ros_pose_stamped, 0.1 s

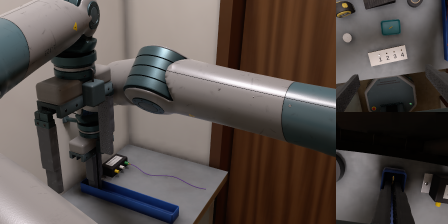R 776 -346 837, 0 0 -100, 0 -100 0, 5. L 595 -100 1097, 0 0 -100, 0 -100 0, 128. Camera 206 338 1450, 42 -81 -40, -89 -46 1
right_pose: {position: {x: 0.7763, y: -0.3461, z: 0.8369}, orientation: {x: -1.000, y: 0.000, z: -0.002, w: 0.001}}
right_gripper: {position: 0.0051}
left_pose: {position: {x: 0.5945, y: -0.1000, z: 1.0966}, orientation: {x: -1.000, y: 0.000, z: 0.001, w: 0.001}}
left_gripper: {position: 0.1280}

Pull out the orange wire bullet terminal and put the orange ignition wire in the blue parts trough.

right_pose: {position: {x: 0.7769, y: -0.3457, z: 0.8479}, orientation: {x: -1.000, y: 0.000, z: -0.002, w: 0.000}}
right_gripper: {position: 0.0165}
left_pose: {position: {x: 0.5946, y: -0.1002, z: 1.0966}, orientation: {x: -1.000, y: 0.000, z: 0.000, w: 0.000}}
